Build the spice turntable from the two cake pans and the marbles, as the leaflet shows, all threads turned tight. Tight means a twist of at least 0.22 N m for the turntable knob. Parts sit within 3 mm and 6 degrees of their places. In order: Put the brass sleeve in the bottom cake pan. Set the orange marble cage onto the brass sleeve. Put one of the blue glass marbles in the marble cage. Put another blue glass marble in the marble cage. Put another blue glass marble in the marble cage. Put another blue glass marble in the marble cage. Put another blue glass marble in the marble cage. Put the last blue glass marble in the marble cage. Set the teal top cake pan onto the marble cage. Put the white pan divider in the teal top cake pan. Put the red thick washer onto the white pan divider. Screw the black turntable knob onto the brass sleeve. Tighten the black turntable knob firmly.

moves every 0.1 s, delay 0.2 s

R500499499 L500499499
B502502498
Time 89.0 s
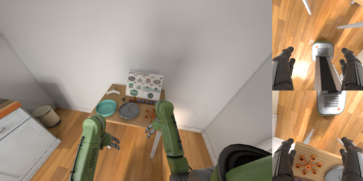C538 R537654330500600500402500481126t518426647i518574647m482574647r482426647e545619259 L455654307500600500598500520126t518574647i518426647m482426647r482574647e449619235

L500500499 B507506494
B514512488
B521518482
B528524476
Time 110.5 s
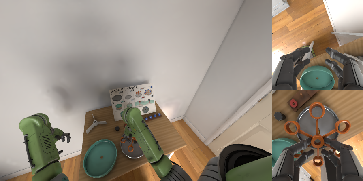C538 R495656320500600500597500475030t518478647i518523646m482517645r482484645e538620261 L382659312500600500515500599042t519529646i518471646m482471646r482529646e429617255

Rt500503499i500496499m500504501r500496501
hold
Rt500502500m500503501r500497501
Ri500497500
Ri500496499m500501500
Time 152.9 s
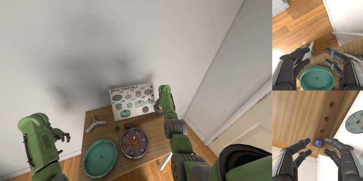C538 R558669389500600499436501577037t518473647i518526647m482526647r482474646e551610312 L382657312500600500515500599042t519529646i518471646m482471646r482529646e429616255

hold
R499499499
hold
hold
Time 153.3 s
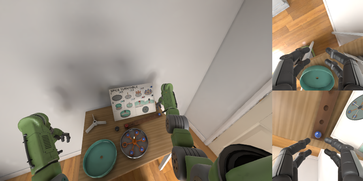C538 R562669393500600500438500579037t518473647i518526647m482526647r482474646e553608316 L382657312500600500515500599042t519529646i518471646m482471646r482529646e429616255

hold
hold
R499508499
R499516499500501501500
R499523499
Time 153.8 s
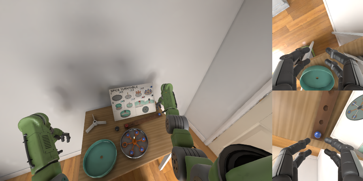C538 R562669393500600500438500579037t518473647i518526647m482526647r482474646e553608316 L382657312500600500515500599042t519529646i518471646m482471646r482529646e429616255

R500523499t500503500i500496500m500496500r500502501
R499520498t500505500i500494500m500494500r500504501
R500512499t500505500i500494500
R500505499t500505500i500494500m500494500r500506500
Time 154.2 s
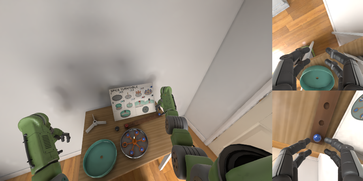C538 R562678393500600499439500579036t518474647i518526647m482526647r482474646e553611316 L382657312500600500515500599042t519529646i518471646m482471646r482529646e429616255

Rt500503499i500495498m500495498r500505498
Rt500511496i500483494m500483494r500517494
Rt500514495i500479492m500480492r500520492
R500498499t500517493i500476490m500480491r500521491
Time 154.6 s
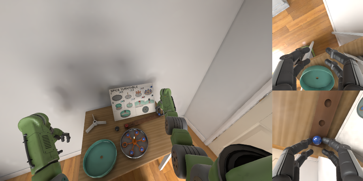C538 R562681393500600500439500579023t518480647i518519647m482519647r482480647e553612316 L382657312500600500515500599042t519529646i518471646m482471646r482529646e429616255

R500491498t500516494i500479491m500490495r500510495
R498482497t500512495i500483493m500495498r500505498
R489474491t500510497i500486495m500498500r500501500
R478471483500499500500t500508498i500489496m500500501r500499501
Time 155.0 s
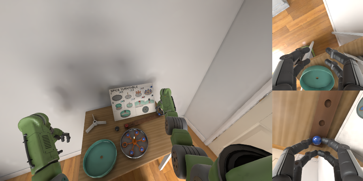C538 R562680393500600500439500579019t518481646i518516646m482505641r482494641e553612316 L382657312500600500515500599042t519529646i518471646m482471646r482529646e429616255

R466474476t500507498i500490497m500501501r500498501
R457478473t500506498i500493498m500503501r500497501
R453484471499499500500t500505498i500495498m500505501r500495501
R452487471t500503499i500497499m500506502r500494502
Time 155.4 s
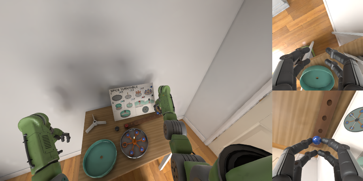C538 R553669387500600501438499579020t518480647i518517646m482507643r482492643e549614310 L382657312500600500515500599042t519529646i518471646m482471646r482529646e429616255

R452491471499499500500m500505502r500495502
R452492471499499500500t500505498i500493497m500501500r500500501
R452495470t500507497i500490496m500496498r500504498
R452496469m500495498r500505498e483501481
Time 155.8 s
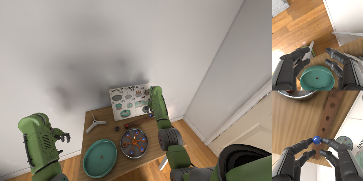C538 R534664376500600501437499578022t518481646i518518646m482512645r482486645e541617300 L382657312500600500515500599042t519529646i518471646m482471646r482529646e429616255

R452498468499499500500t500509497i500487496m500494498r500506498
R452498468t500511497i500485495m500493498r500507498
R454501468500499501500
R455501468500499501500t500510497i500486495m500498499r500502499
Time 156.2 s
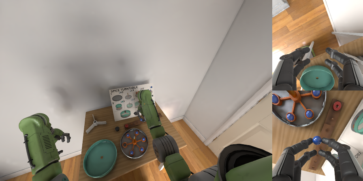C538 R513663364501600500436500577020t518481646i518517646m482508643r482491643e534620292 L382659312500600500515500599042t519529646i518471646m482471646r482529646e429617255

R457504465t500507498i500489497m500501501r500499501
R458505464499499501500t500505498i500492498m500504501r500496501
R461508461t500504499i500494499m500506502r500495502
R467510459t500503499i500495499m500506502r500494502
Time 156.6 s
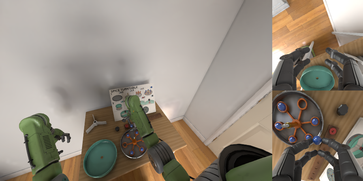C538 R494664350501600501436500576020t518481646i518518646m482506643r482492643e528623284 L382659312500600500515500599042t519529646i518471646m482471646r482529646e429617255

R480514458500499500500t500502499i500496499m500505502r500495502
R495517459i500497499m500504501r500496501
R507515470m500503501r500497501e515511477
R513510482t500504499i500495498m500499500r500500499e514506484
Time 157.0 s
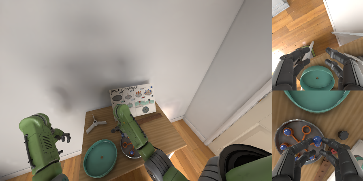C538 R479669332501600500434500575022t518481647i518518647m482513645r482486645e527629273 L382659312501600500515500599042t519529646i518471646m482471646r482529646e430617255

R510505492t500506498i500491497m500495498r500505498
Rt500507498i500489497m500493498r500507498
Rt500507498i500489497m500495498
Ri500490497r500503499
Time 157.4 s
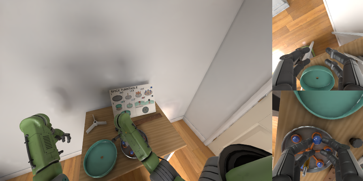C538 R482674325500600500434500575021t518481646i518518647m482513645r482486645e530632269 L382659312500600500515500599042t519529646i518471646m482471646r482529646e429618255

Rt500506498i500492497m500501500r500499500
Rt500504499i500494498m500503501r500496501
Rt500503499i500495498m500505502r500495502
Ri500496499m500505502r500495502
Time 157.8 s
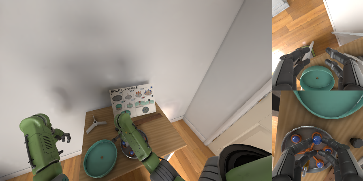C538 R483674325500600500434500575021t518481646i518518647m482509643r482491643e531632268 L382659312501600500515500599042t519529646i518471646m482471646r482529646e430617255

Rt500503499i500497499
R501499500
R501500500i500495498
R502507500500500501500t500504499i500494498m500499500r500501500
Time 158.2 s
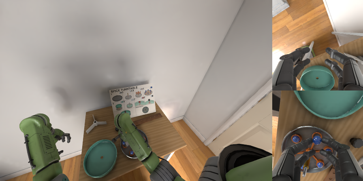C538 R482674325500600500434500575022t518481647i518518647m482514645r482486645e531632268 L382659312500600500515500599042t519529646i518471646m482471646r482529646e429617255

R504514500t500503500i500495499
R503516500t500501500i500499500r500501500
R502514499t500499500i500501500m500501500r500499500
R501508499t500499499i500502500m500502500r500498500
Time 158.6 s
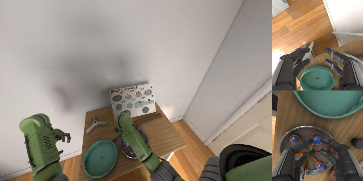C538 R483677325500600500434500575022t518481647i518518647m482514646r482486646e531633268 L382659312500600500515500599042t519529646i518471646m482471646r482529646e429617255

Rt500498499i500502500m500504500r500496500
Rt500497500i500503500m500504500r500496500
R501500499t500494500i500507500m500508500r500492500
Rt500494501m500509501r500492501
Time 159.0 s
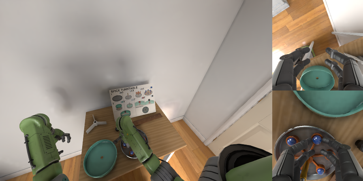C538 R483681325500600500434500575025t518479646i518520647m482515646r482484646e532635268 L382659312500600500515500599042t519529646i518471646m482471646r482529646e429617255

Rt500497500r500493501
Rm500505501
R502499499
hold
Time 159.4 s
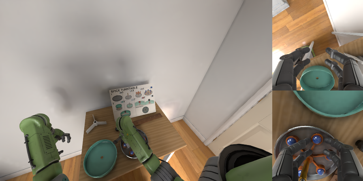C538 R483681325500600500434500575037t518473647i518526647m482524646r482476646e532635268 L382659312500600500515500599042t519529646i518471646m482471646r482529646e429617255

Rr500499500
hold
hold
R500491499500499500500
R497482498500498500500
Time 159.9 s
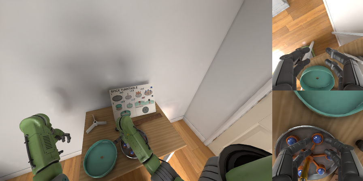C538 R483681325500600500434500575038t518473647i518527647m482526647r482474647e532635268 L382659312500600500515500599042t519529646i518471646m482471646r482529646e429617255

R484479490500493500500
R469482482500488500500
R458486476500484500500
R453489474500483500500
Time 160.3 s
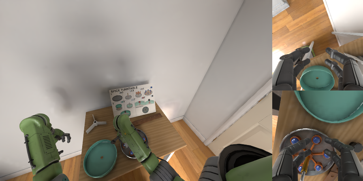C538 R479674323500600500429500571038t518473647i518527647m482526647r482474647e530633268 L382659312500600500515500599042t519529646i518471646m482471646r482529646e429617255

R451492475500483500500
R451494475500483501500
R453496476499484501500
R457496479500485501500
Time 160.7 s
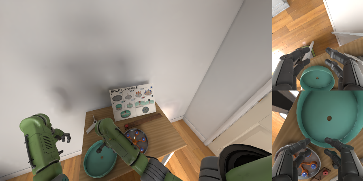C538 R459670313501600500414501551038t518473647i518527647m482526647r482474647e520629270 L382659312500600500515500599042t519529646i518471646m482471646r482529646e430617255

R466497484500488501500
R477498489500492501500
R490499494
hold
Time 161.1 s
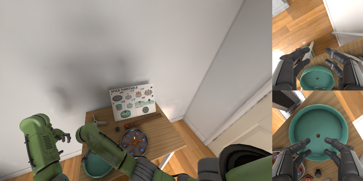C538 R441669305501600500405501533038t518473647i518527647m482526647r482474647e507625270 L383659312500600500515500599042t519529646i518471646m482471646r482529646e430617255

hold
hold
hold
hold
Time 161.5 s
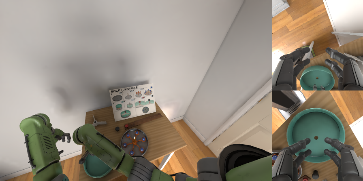C538 R440669305500600500405500532038t518473647i518527647m482526647r482474647e507625270 L383659312500600500515500599042t519529646i518471646m482471646r482529646e430617255

hold
Rt500496501i500504500m500504501r500496501
Rt500477503i500523502m500524503r500477503
Rt500451497i500549497m500550497r500449497
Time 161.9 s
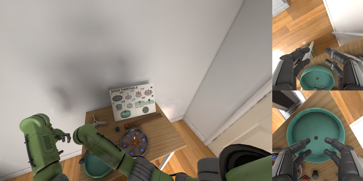C538 R440669305500600500405500532038t518473647i518527647m482526647r482474647e507625270 L383659312501600500515500599042t519529646i518471646m482471646r482529646e430617255

Rt500439484i500564484m500565484r500439486
Rt500450478i500553479m500553479r500447479
hold
Rm500512491
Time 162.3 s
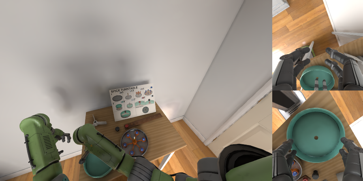C538 R440669305500600500405500532126t518417640i518582642m482582642r482420642e507625270 L383659312500600500515500599042t519529646i518471646m482471646r482529646e430617255

hold
Rt500496495
Rt500499498r500499499
Rt500504502i500496502m500496502r500504502
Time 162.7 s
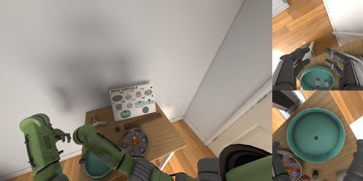C538 R440669305500600500405500532126t518399628i518602629m482602629r482398629e507625270 L383659312500600500515500599042t519529646i518471646m482471646r482529646e430617255

Rt500509507i500490506m500489506r500511506
Rt500512510i500487509m500487508r500513508
Rt500511509i500487508m500487508r500513508
Rt500511508i500489507m500488508r500512508
Rt500504503m500495504r500505504
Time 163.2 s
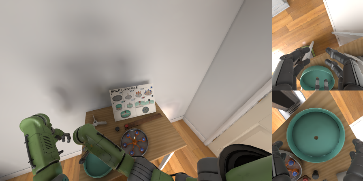C538 R440669305500600500405500532126t518408634i518593634m482593634r482407634e507625270 L383659312500600500515500599042t519529646i518471646m482471646r482529646e430617255

Rt500503502i500496503m500497503r500504503
Rt500499499i500499500m500499500r500501500
Rt500508504i500487506m500486506r500514506
Rt500501501i500499501m500498501r500502501
